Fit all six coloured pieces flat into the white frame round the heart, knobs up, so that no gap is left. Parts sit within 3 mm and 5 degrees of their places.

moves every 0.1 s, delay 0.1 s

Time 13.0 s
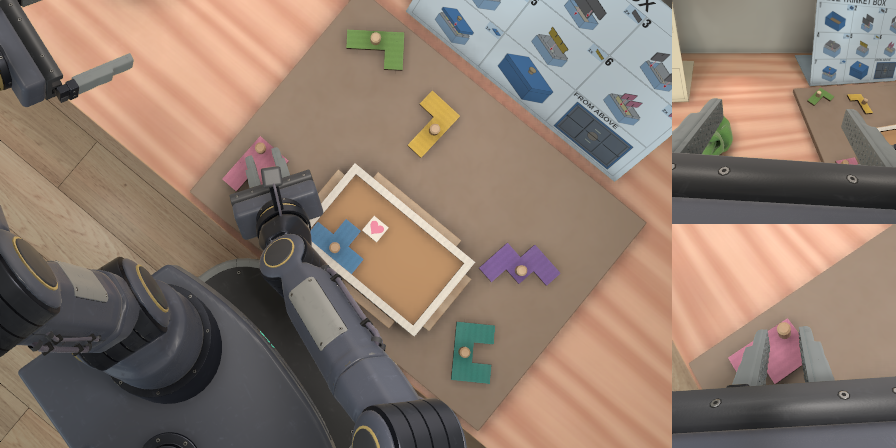C587 R476832289480570568596500527027e517733205 L434777323580539546553490416110e426710243

hold
hold
R499503502
R498508506
R497513510
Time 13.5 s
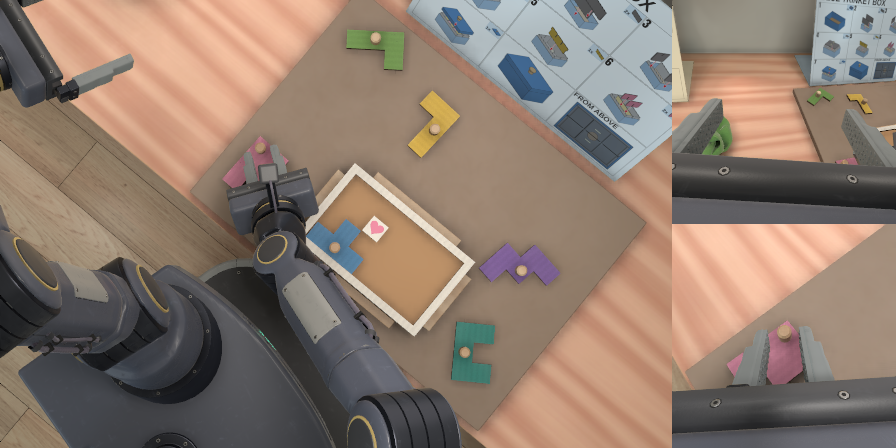C587 R475834291481570568596500526027e517735208 L434777323580539546553490416110e426710243

R496513510500500500483
R497510507
R498504503
hold
hold
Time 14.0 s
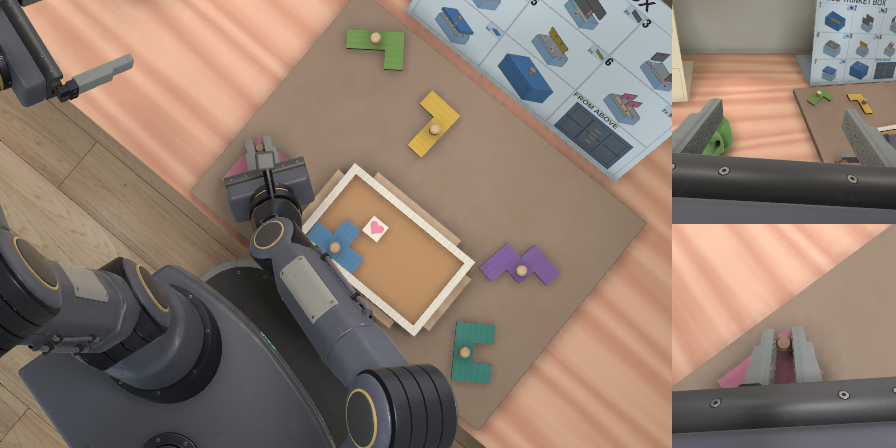C587 R474839294481571568596500526014e517739212 L434777323580539546553490416110e426710243

hold
R500499499501500500496
R500499499501500500504
R500500499500500500500
hold
hold
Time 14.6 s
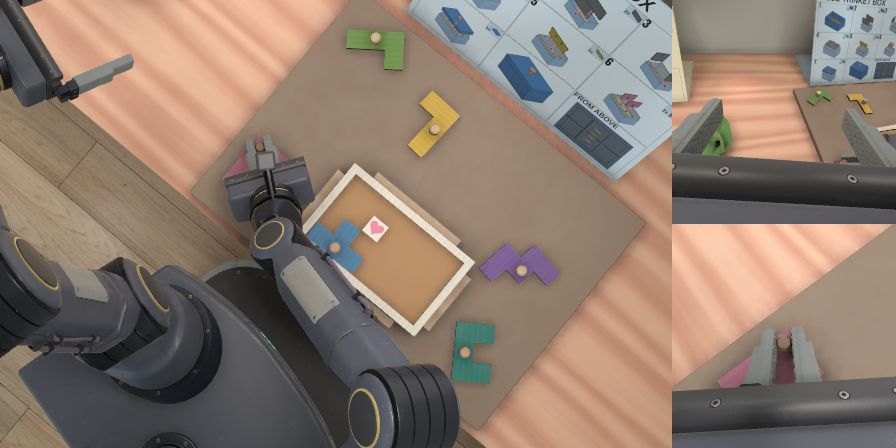C587 R474839295481570568596500527014e517739212 L434777323580539546553490416110e426710243

R500494498
R502487497
R510477495
R520472491500499500500
R534475484
